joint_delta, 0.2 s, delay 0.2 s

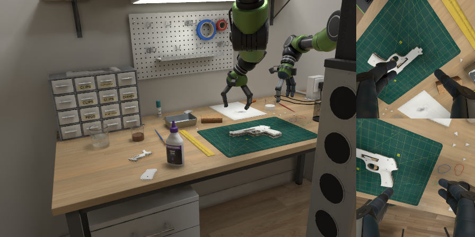R joints 9 22 60 32 -106 56, 555 -242 153, 0 -1 -100, 47 -88 1, 93, tips 0 -55 145, 12 55 147, -12 55 147. L joints -33 22 59 -41 -77 -92, 556 1 142, -1 1 -100, 68 73 0, 77, tips 0 48 146, 12 -47 147, -12 -47 147. Torso joints 801. Base. Camera -517 546 491, 92 -23 -32, -26 -96 -5

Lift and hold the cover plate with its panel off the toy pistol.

R500500500500500500501t500500500i500500500m500500500 L469503511562689223501t500500500i500500500m500500500 B500500500
